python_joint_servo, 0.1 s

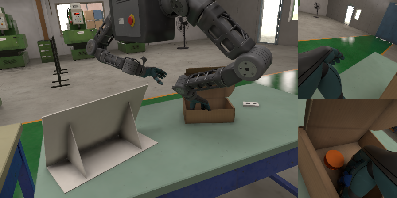R joints 29 44 -109 120 -19 -83 111, 221 -126 18, 0 -1 -100, 100 -8 0, 37, tips 16 20 124, 21 71 125, 4 74 125, -12 67 122. L joints -32 45 -72 133 -83 -80 153, 164 94 187, 61 -48 -63, -68 -73 -9, 96, tips 15 25 115, 21 -119 116, 4 -119 117, -13 -120 114. Torso joints 507. Base. Camera -525 -903 521, 47 81 -35, 85 -52 -7
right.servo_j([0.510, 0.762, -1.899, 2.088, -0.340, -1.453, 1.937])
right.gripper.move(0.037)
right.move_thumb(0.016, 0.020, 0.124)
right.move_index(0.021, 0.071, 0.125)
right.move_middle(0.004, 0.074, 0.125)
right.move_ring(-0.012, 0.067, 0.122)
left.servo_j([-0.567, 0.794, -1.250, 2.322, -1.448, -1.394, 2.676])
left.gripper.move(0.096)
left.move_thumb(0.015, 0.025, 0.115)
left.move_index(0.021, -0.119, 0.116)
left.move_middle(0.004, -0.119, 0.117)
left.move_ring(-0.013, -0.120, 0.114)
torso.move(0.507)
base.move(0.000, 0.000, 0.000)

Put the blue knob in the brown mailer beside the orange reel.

right.servo_j([0.511, 0.764, -1.898, 2.087, -0.338, -1.448, 1.937])
right.gripper.move(0.022)
right.move_thumb(0.016, 0.034, 0.121)
right.move_index(0.020, 0.064, 0.124)
right.move_middle(0.004, 0.069, 0.124)
right.move_ring(-0.012, 0.068, 0.122)
